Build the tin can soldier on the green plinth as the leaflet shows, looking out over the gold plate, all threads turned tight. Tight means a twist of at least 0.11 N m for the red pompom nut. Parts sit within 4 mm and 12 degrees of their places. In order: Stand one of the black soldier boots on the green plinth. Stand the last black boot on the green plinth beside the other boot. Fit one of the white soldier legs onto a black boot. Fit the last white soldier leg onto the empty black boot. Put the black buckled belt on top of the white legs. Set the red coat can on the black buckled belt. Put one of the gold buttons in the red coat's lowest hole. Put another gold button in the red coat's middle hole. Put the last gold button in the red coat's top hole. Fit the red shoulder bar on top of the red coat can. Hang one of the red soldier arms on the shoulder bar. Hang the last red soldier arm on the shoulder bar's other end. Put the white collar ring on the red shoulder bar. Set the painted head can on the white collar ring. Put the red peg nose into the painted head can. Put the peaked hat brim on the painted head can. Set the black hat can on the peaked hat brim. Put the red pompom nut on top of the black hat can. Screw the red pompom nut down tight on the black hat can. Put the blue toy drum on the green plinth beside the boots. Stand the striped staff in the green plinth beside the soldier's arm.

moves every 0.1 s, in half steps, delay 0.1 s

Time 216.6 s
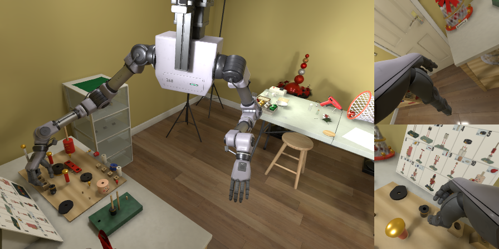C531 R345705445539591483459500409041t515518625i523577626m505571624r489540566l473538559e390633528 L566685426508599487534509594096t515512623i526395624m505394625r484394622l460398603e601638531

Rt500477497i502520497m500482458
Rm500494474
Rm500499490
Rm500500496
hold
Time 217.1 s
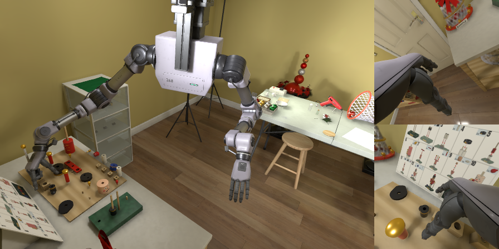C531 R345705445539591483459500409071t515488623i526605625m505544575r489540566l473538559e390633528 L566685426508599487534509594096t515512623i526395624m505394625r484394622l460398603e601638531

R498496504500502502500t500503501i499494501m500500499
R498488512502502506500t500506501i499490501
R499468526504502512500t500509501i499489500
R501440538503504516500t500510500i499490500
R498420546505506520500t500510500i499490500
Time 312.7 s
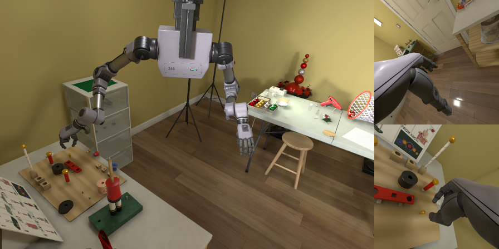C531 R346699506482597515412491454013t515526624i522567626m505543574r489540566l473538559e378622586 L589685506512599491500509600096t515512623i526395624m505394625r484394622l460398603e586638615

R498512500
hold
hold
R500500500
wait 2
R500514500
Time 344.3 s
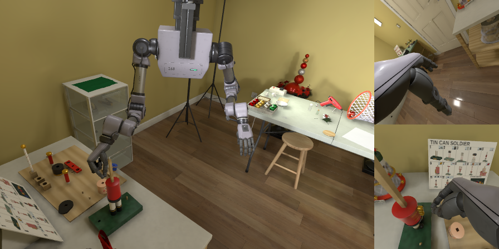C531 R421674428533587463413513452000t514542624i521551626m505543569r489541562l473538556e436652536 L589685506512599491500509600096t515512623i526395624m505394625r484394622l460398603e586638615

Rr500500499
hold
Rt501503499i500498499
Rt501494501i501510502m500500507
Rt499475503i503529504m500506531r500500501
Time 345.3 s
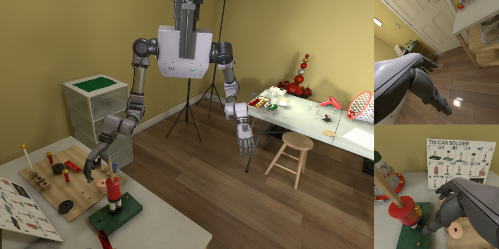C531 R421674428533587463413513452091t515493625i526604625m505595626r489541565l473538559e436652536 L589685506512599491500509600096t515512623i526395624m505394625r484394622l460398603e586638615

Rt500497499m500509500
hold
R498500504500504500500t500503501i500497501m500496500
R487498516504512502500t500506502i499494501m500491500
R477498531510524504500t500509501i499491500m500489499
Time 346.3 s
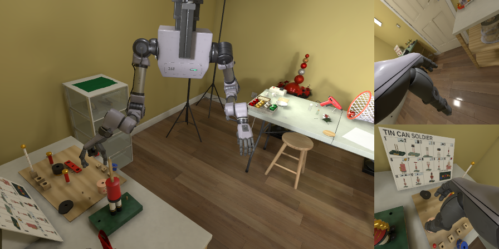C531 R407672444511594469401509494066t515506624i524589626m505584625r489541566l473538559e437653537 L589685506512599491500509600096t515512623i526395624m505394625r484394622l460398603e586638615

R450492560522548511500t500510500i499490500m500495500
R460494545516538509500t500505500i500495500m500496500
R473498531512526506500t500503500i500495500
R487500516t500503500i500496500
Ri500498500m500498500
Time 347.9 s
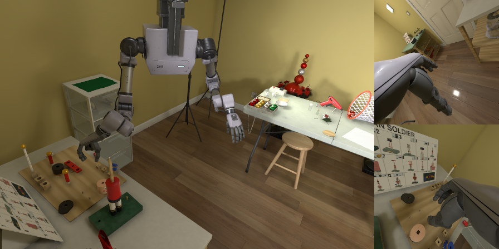C531 R402671446499598482400499504042t515518624i523575625m505575625r489541566l473538559e418651530 L578685541514599494475509596096t515512623i526395624m505394625r484394622l460398603e543638648

B485473539
B492485522
hold
hold
hold
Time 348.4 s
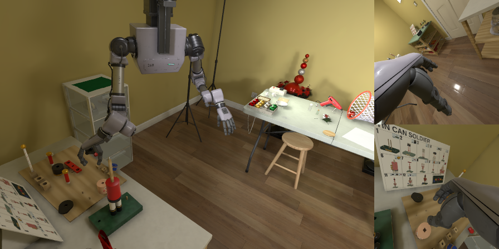C531 R405671442501598482400500494042t515518624i523575625m505575625r489541566l473538559e413651527 L570685554515599495466509593096t515512623i526395624m505394625r484394622l460398603e529638655

hold
hold
hold
R486500498508492500500
R470500493518480499500
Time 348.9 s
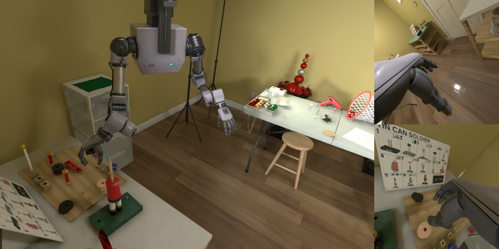C531 R406671442501598482400500494042t515518624i523575625m505575625r489541566l473538559e414651527 L571685553515599496466509594096t515512623i526395624m505394625r484394622l460398603e530638655

R456500491528468499500
R448502490536458497500
R446502492540452495500
R448504494542448495500
R456506497540448495500
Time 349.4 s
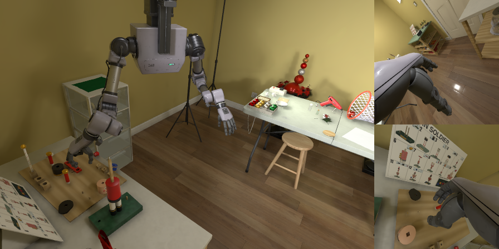C531 R392671441504599515409510459042t515518624i523575625m505575625r489541566l473538559e395646520 L571685553514599495466509594096t515512623i526395624m505394625r484394622l460398603e530638655

R462506499540448493500
R464506503540446491500
R464510505538444489500
R468512505536444489500
R472510507536444487500
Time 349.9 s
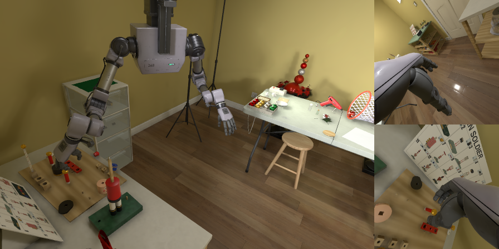C531 R381673443494586551441538429042t515518624i523575625m505575625r489541566l473538559e386639514 L571685553514599496466509594096t515512623i526395624m505394625r484394622l460398603e530638655

R474510509535444485500
R474512511533444485500
R476514513533442483500
R478512511531442481500
R478512513529442479500
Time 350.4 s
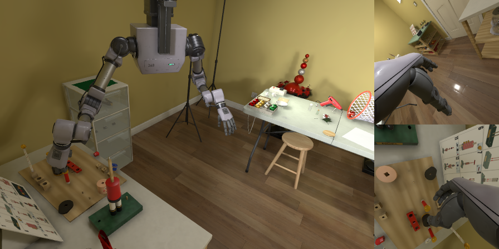C531 R374676446475570567484565426042t515518624i523575625m505575625r489541566l473538559e383636511 L571685553515599496466509594096t515512623i526395624m505394625r484394622l460398603e530638655

R481512517527442477500
R483514519525442477500
R481514519525444475500
R481514521525442473500
R483512521521442471500
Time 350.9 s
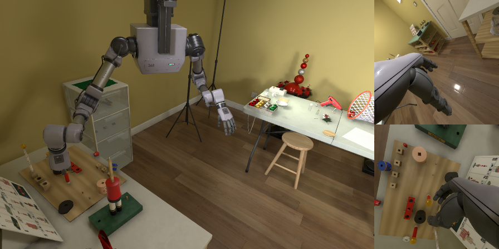C531 R368679451451561562541579454042t515518624i523575625m505575625r489541566l473538559e379633510 L571685553515599496466509594096t515512623i526395624m505394625r484394622l460398603e530638655

R485514524519442467500
R485514524517444467500
R487516526515444464500
R487516528513444462500
R489516530511444462500
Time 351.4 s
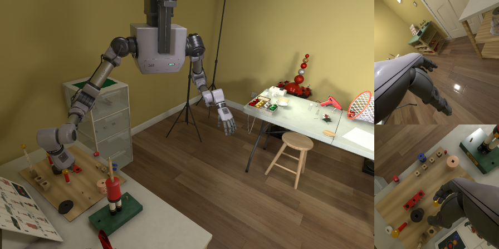C531 R364684457442570542577564500042t515518624i523575625m505575625r489541566l473538559e372632514 L571685553515599496466509594096t515512623i526395624m505394625r484394622l460398603e530638655

R489516530509446460500
R491520530507448458500
R493522530503448456500
R497524534501450456500
R499526536500450454500
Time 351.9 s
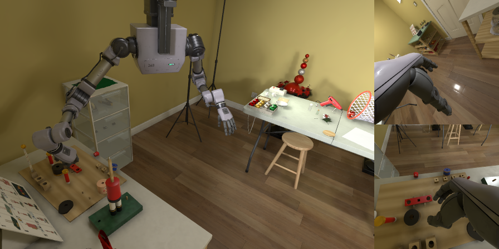C531 R362690465457588520584530546042t515518624i523575625m505575625r489541566l473538559e363629520 L571685553515599496466509594096t515512623i526395624m505394625r484394622l460398603e530638655

R503530536496452452500
R509536538494454452500
R515538539494458456500
R519540535491466462500
R515538525495478476500
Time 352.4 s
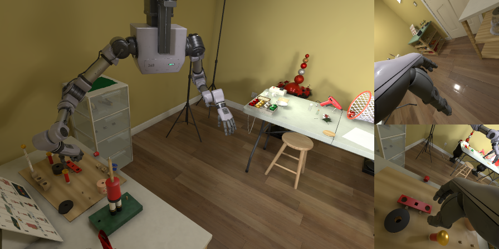C531 R366699474493600504563501577042t515518624i523575625m505575625r489541566l473538559e357627527 L571685553515599496466509594096t515512623i526395624m505394625r484394622l460398603e530638655

R508532514498490488500
R504520504
hold
R498500500
hold
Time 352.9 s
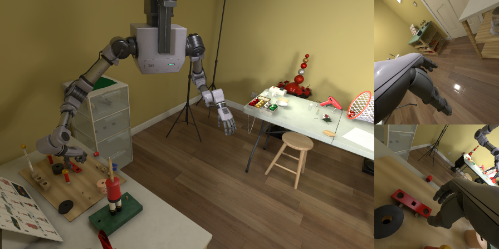C531 R367705477501600502558498582042t515518624i523575625m505575625r489541566l473538559e359630528 L571685553515599496466509594096t515512623i526395624m505394625r484394622l460398603e530638655

hold
R496514504498500500500
R492528506
R492540510
R492542508
R492534506
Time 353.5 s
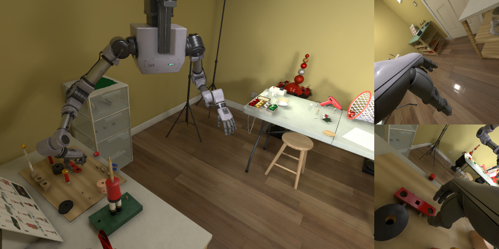C531 R366711478501600501558498582042t515518624i523575625m505575625r489541566l473538559e363633528 L571685553515599496466509594096t515512623i526395624m505394625r484394622l460398603e530638655

R494526504
R498514502
R500506500
hold
Rt500502500m500498500
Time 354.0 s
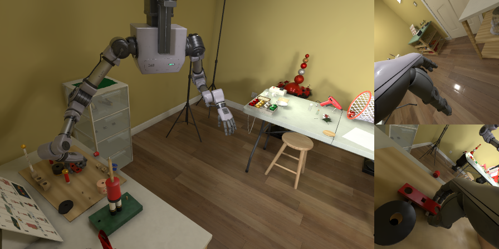C531 R365716479501600501558498582042t515518624i523575625m505575625r489541566l473538559e365634527 L571685553515599496466509594096t515512623i526395624m505394625r484394622l460398603e530638655

Rt500505500m500495500
Rm500495500
Rt500504500m500495500
Rt500504500m500495500
Rt500504500m500495500
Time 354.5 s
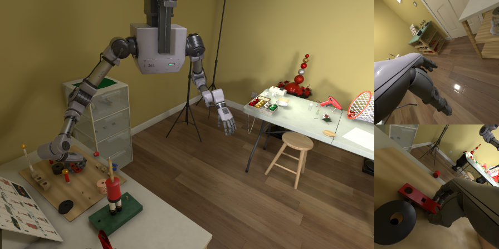C531 R365716479501600501558498582034t515523624i523576625m505569625r489541566l473538559e365634527 L571685553515599496466509594096t515512623i526395624m505394625r484394622l460398603e530638655

Rt500504500m500495500
Rt500502500i500498500m500499500
Rt500507498i500495499m500497498r500500499l500500499
Rt500509498m500496498r500500497l500500497
Rt500510498i500494499m500494498
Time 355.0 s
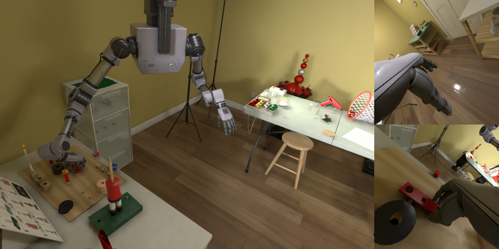C531 R365716479501600501558498582029t516526624i523574625m505567625r489541565l473538559e365634527 L571685553515599496466509594096t515512623i526395624m505394625r484394622l460398603e530638655

Rt500509498m500492498r500500497l500500498
Rt500510498i500495500m500491497r500500497l500500498
Rt500511497m500490496l500500498
Rt500512497i500495500m500489496r500500497l500500498
R500500500t500514496i500494499m500488496l500501498
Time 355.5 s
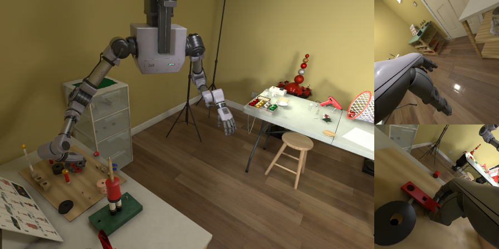C531 R365716479501600502558498582026t516528624i523571625m505567626r489541560l473538555e365634527 L571685553515599496466509594096t515512623i526395624m505394625r484394622l460398603e530638655

R500494500
R498484498t500515496m500487496r500501498l500501498
R498474498
R500474500
R502484502m500488495r500501499l500501499
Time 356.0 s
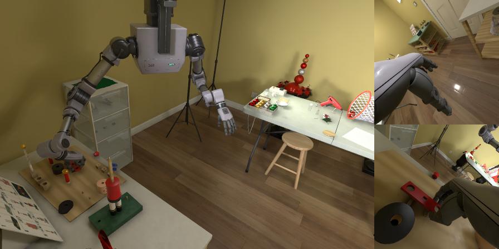C531 R365712479501600501558499582025t516528624i522569625m505567626r488542557l473539552e361632529 L571685553515599496466509594096t515512623i526395624m505394625r484394622l460398603e530638655

R502494500
hold
hold
hold
R500492500e502492498 L500492500e500492500
R500476500e502478498 L500476500e500476500
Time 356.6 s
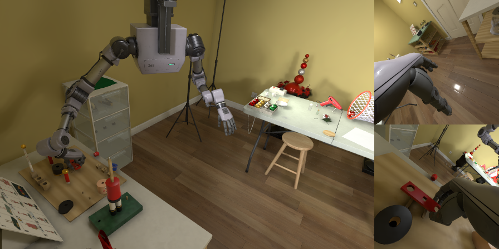C531 R365711479501600501558498582025t516528624i522569625m505567626r488542556l472540551e360631529 L571685553515599496466509594096t515512623i526395624m505394625r484394622l460398603e530638655

R500460500e500462500 L500460500e502462500
R500450500e494454502 L500450500e506456502
R500450500e494454502 L500450500e506456502
R498456500e498456500 L500456500e502458500
R500458500e500458500 L500458500e500458500
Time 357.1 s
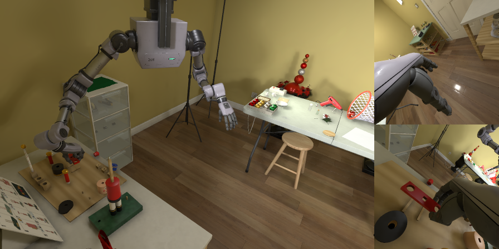C531 R365699479501600501558498582025t516528624i522569625m505567626r488542556l472540551e359619529 L571673553515599496466509594096t515512623i526395624m505394625r484394622l460398603e531626656

R502460500e502460500 L500460500e500458500
R500460500e504460498 L500462500e498460500
R500470500e510466496 L500470500e492462498
R500484500t499516495i500497499m500488495e510480496 L500484500e492476496
hold
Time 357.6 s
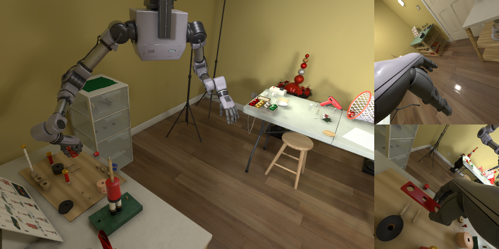C531 R365689479501600501558498582025t516528624i522569625m505567626r488542556l472540551e361609529 L571663553515599496466509594096t515512623i526395624m505394625r484394622l460398603e530616655

hold
hold
hold
R509486484500508500500
R519472465500520500500
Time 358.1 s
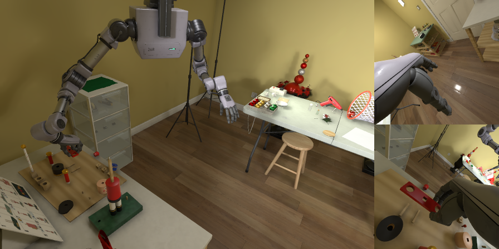C531 R365689479501600501558498581025t515528624i522569625m505567626r488542556l472540551e360609528 L571663553515599496466509594096t515512623i526395624m505394625r484394622l460398603e530616655

R536454441500534500500
R550440428500544500500
R563432416500550500500
R567432414500552500500
R571428412500556500500
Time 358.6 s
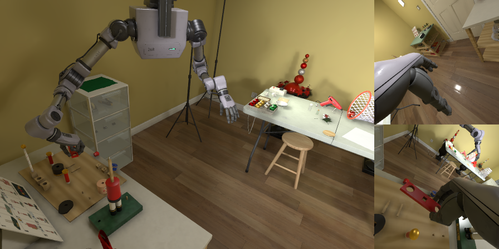C531 R378674461501600501584499555025t515528624i522569625m505567626r488542556l472540551e362605520 L571663553515599496466509594096t515512623i526395624m505394625r484394622l460398603e530616655

R573430414500556500500
R575432415498556498500
R575434419498554498500t501515496i500497500m500486495
R575434419500554500500
R579434419500556500500
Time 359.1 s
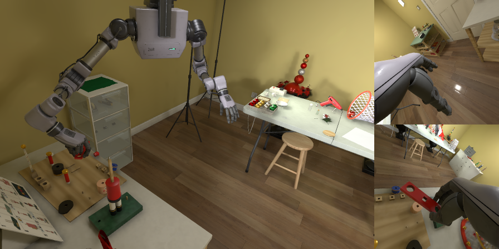C531 R396657439501600500599499511025t515528624i522569625m505567626r488542556l472540551e366604513 L571663553515599496466509594096t515512623i526395624m505394625r484394622l460398603e530616655

R581434419498556500500
R581434421498556500500
R579438425498554500500
R578442429498554500500
R570452442500546500500
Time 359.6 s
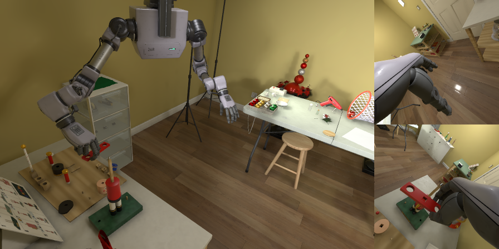C531 R419638416502600499589498455025t515528624i522569625m505567626r488542556l472540551e388608501 L571663553515599496466509594096t515512623i526395624m505394625r484394622l460398603e530616655

R555466458500536502500
R535488475498524502500
R520506489498512500500
R506512498
hold
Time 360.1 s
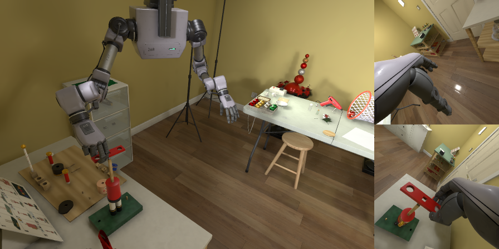C531 R430633407502600499576498435025t515528624i522569625m505567626r488542556l472540551e399609498 L571663553515599496466509594096t515512623i526395624m505394625r484394622l460398603e530616655

hold
R500500500
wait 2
R500502500
R498504502500496498500
R498504504500492496500
R496504502500492496500
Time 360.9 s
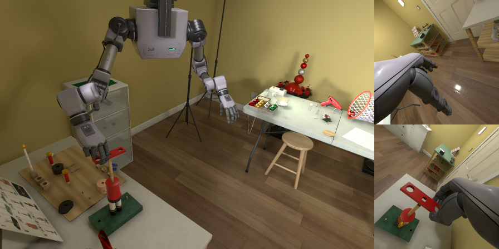C531 R430633407502600499577498436025t515528624i522569625m505567626r488542556l472540551e399609498 L571663553515599496466509594096t515512623i526395624m505394625r484394622l460398603e530616655

R498506502500494498500
R500508502
R500510500
R500510500
R500510500
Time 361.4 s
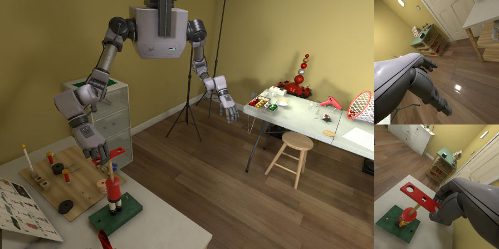C531 R430636408504600499579496439025t515528624i522569625m505567626r488542556l472540551e398609499 L571663553515599496466509594096t515512623i526395624m505394625r484394622l460398603e530616655

R500510500
R500510500i501498500m500486494
R500510500
R500510500
R500510500
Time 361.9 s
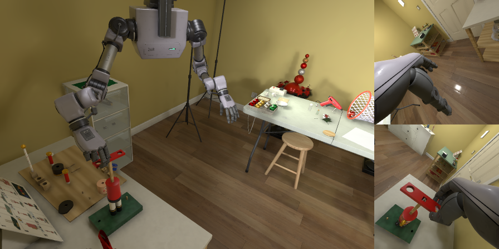C531 R430638408504600499579496439025t515528624i522570625m505567626r488542556l472540551e398609499 L571663553515599496466509594096t515512623i526395624m505394625r484394622l460398603e530616655

R500508500
hold
hold
hold
R500524500
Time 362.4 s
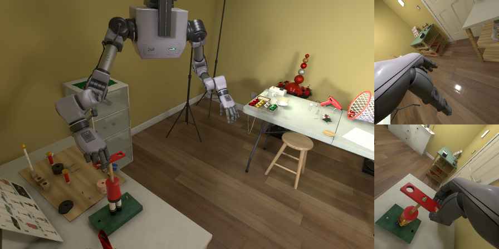C531 R430640408504600499579496439025t515528624i522569625m505567626r488542556l472540551e398610499 L571663553515599496466509594096t515512623i526395624m505394625r484394622l460398603e530616655

R500548500
R500568502
R498578500
R500582500
R500576500
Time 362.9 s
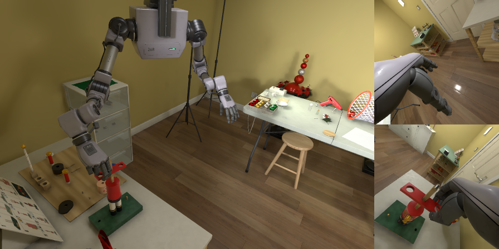C531 R429656408504600499579496439025t515528624i522569625m505567626r488542556l472540551e400612501 L571663553515599496466509594096t515512623i526395624m505394625r484394622l460398603e530616655

R500558502
R500538500
R500520500
hold
hold
